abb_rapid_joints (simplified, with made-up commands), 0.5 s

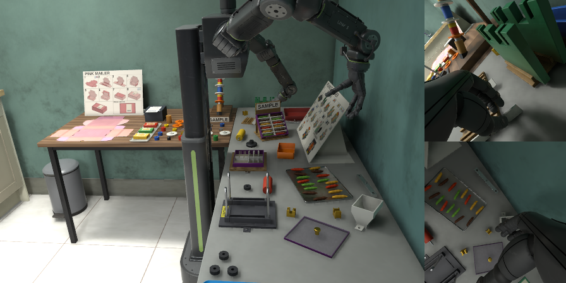R joints -42 129 21 99 119 -68 12, 421 -358 377, -70 -12 -71, 70 12 -71, 81, tips 13 -10 103, 18 89 104, 3 90 105, -11 90 102, -24 88 86. L joints 47 57 -112 42 -81 69 -25, 245 602 36, -6 1 -100, 97 -23 -6, 12, tips 12 -27 105, 20 -52 105, 5 -52 105, -8 -34 56, -18 -33 51. Torso joints 833. Base. Camera 178 -1492 716, -13 92 -37, 99 12 -6
T_ROB_R: MoveAbsJ [-42.3,129.3,20.7,99.2,119.1,-67.8,12.4], v10, fine, tool0;
T_ROB_R: g_MoveTo 80.6;
T_ROB_R: Set_thumb [12.5,-10.4,103.3];
T_ROB_R: Set_index [17.8,89.0,104.3];
T_ROB_R: Set_middle [3.3,89.6,105.3];
T_ROB_R: Set_ring [-10.5,89.9,102.2];
T_ROB_R: Set_little [-23.7,87.8,85.8];
T_ROB_L: MoveAbsJ [46.6,57.2,-112.4,42.1,-80.6,69.4,-25.1], v10, fine, tool0;
T_ROB_L: g_MoveTo 12.1;
T_ROB_L: Set_thumb [12.4,-27.0,104.5];
T_ROB_L: Set_index [19.7,-51.8,105.0];
T_ROB_L: Set_middle [5.4,-51.6,105.2];
T_ROB_L: Set_ring [-8.3,-33.8,56.1];
T_ROB_L: Set_little [-18.2,-33.0,50.5];
Set_torso [833.2];
Set_base [0.0,0.0,0.0];

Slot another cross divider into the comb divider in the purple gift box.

T_ROB_L: MoveAbsJ [43.3,52.7,-111.2,34.3,-78.4,68.4,-28.4], v80, fine, tool0;
T_ROB_L: g_MoveTo 0.0;
T_ROB_L: Set_thumb [12.5,-34.2,104.6];
T_ROB_L: Set_index [19.8,-46.0,105.0];
T_ROB_L: Set_middle [5.4,-44.1,105.4];
T_ROB_L: Set_little [-18.0,-32.3,50.1];
Set_base [-0.2,0.0,0.0];
